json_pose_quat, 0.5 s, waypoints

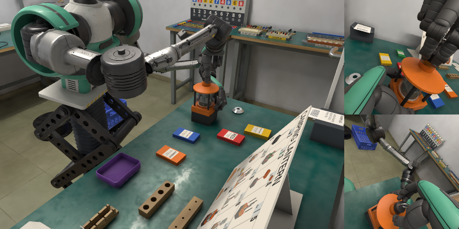R 443 86 182, 0 -1 -100, -27 96 -1, 33, tips 15 23 125, 24 70 125, 6 71 125, -10 40 65, -22 40 59. L 446 103 60, -23 -81 -53, -96 28 0, 70, tips 15 -6 126, 23 -91 126, 6 -91 125, -10 -43 56, -22 -42 51. Base. Camera 615 -797 561, -28 81 -52, 95 32 -1
{"right": {"position": [0.443, 0.086, 0.182], "rotation": [0.002, -0.138, 0.990, -0.005], "gripper": 0.033, "thumb": [0.015, 0.023, 0.125], "index": [0.024, 0.070, 0.125], "middle": [0.006, 0.071, 0.125], "ring": [-0.010, 0.040, 0.065], "little": [-0.022, 0.040, 0.059]}, "left": {"position": [0.446, 0.103, 0.060], "rotation": [0.387, 0.527, -0.699, 0.291], "gripper": 0.070, "thumb": [0.015, -0.006, 0.126], "index": [0.023, -0.091, 0.126], "middle": [0.006, -0.091, 0.125], "ring": [-0.010, -0.043, 0.056], "little": [-0.022, -0.042, 0.051]}, "base": [0.000, 0.000, 0.000]}

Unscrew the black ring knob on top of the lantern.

{"right": {"position": [0.441, 0.087, 0.182], "rotation": [-0.001, 0.345, 0.938, -0.003], "gripper": 0.032, "thumb": [0.015, 0.022, 0.125], "index": [0.023, 0.070, 0.125], "ring": [-0.010, 0.040, 0.066], "little": [-0.021, 0.039, 0.060]}, "left": {"position": [0.446, 0.103, 0.061], "rotation": [0.387, 0.526, -0.699, 0.292], "gripper": 0.056, "thumb": [0.016, -0.031, 0.124], "index": [0.023, -0.079, 0.127], "middle": [0.006, -0.078, 0.124], "little": [-0.021, -0.041, 0.052]}}
